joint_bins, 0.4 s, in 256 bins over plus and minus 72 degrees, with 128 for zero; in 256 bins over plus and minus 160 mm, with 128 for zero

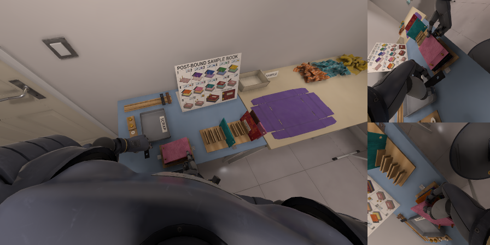R joints 6 24 -93 111 138 77 63, 260 25 79, 86 49 -13, 0 -26 -96, 2, tips 15 37 124, 21 55 125, 9 55 124, -10 40 62, -21 38 55. L joints -53 53 0 133 46 -34 -39, 231 248 97, 15 8 -98, -47 88 0, 10, tips 15 -29 124, 16 -64 125, 7 -44 68, -10 -41 60, -21 -40 55. Torso joints 844. Base. Head 13 63. Camera 111 15 736, 44 10 -89, 23 -97 0

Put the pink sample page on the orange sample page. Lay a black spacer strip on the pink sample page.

128 128 128 128 128 128 128 38 128 122 128 129 134 128 127 133 128 128 128 129 127 128 129 128 128 128 128 128 128 128 0 128 128 128 128 128 128 128 128 128 128 128 128 128 128 128 128 128 128 128 128 128
